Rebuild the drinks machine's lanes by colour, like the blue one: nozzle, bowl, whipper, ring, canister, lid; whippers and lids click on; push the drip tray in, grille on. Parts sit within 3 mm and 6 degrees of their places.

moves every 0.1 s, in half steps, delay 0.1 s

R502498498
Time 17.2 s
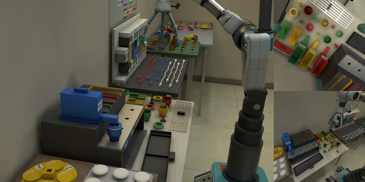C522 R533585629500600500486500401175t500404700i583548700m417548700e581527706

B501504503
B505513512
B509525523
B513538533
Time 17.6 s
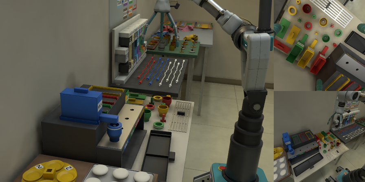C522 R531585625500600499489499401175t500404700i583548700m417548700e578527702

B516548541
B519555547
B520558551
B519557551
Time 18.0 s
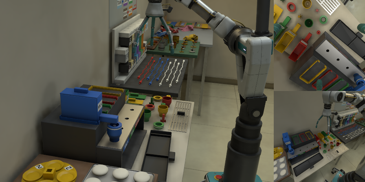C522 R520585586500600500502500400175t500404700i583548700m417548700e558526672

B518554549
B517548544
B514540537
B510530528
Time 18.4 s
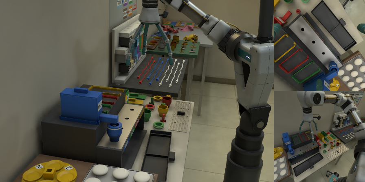C522 R513585541500600501517501401175t500404700i583548700m417548700e536527629

B506518517
hold
hold
B500500500
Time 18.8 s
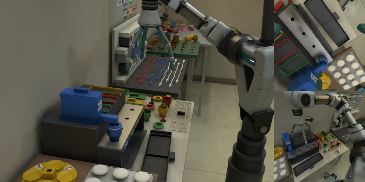C522 R513585532500600501520501402175t500404700i583548700m417548700e533527622

R502494502e492506489
R504484491e486512489
R508470490e482512491
R507456493500500502500e482506493
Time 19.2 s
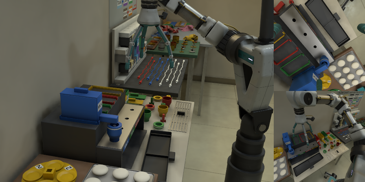C522 R513584534500600500520500402175t500404700i583548700m417548700e532528622

R505446495e486494492
R504436497e490486492
R504430499e494480491
R502438500e497478493
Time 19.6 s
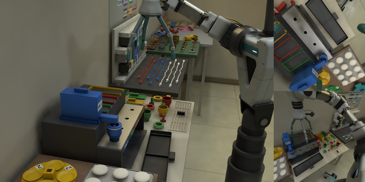C522 R514573533499600500520500402175t500404700i583548700m417548700e530525620

R502446500e497476494
R502448498e499472494
R502450498e499472494
R504450497e499472494
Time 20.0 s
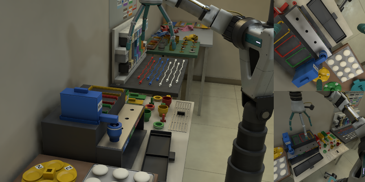C522 R513565533499600500520500402175t500404700i583548700m417548700e530522619

R502452498e499472496
R502454500e497472496
R502448498e497468496
R504446497e497466496
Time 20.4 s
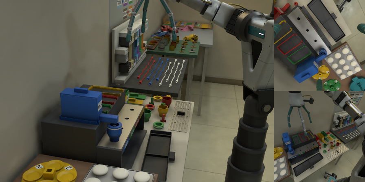C522 R513557533499600500520500402175t500404700i583548700m417548700e530517618

R502444498e497464494
R502444498e497464494
R502444498e497464494
R504446497e497466494
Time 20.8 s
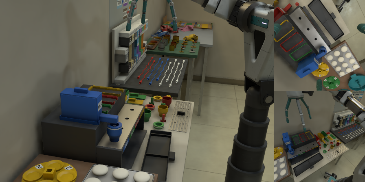C522 R513548533499600500520500402175t500404700i583548700m417548700e530511617

R504450497502500500500e495470495
R502448498e495470493
R502450498e493472495
R502452498e493474497
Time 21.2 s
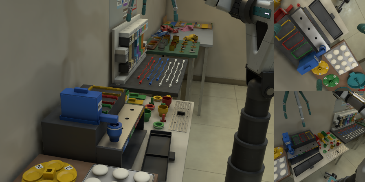C522 R513539533500600500520500402175t500404700i583548700m417548700e529503615

R504462499e492482500
R502474498500500500500e494490499
Re496500501
hold
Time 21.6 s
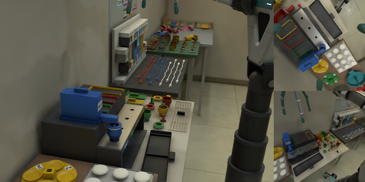C522 R513534533500600500520500402175t500404700i583548700m417548700e528501614

hold
hold
R511512516t500502500i498499500m502499500e506496531
R515530536500502500500t500508500i493496500m507496500e514492562
R522554563t500512500i490494500m510494500e524488595
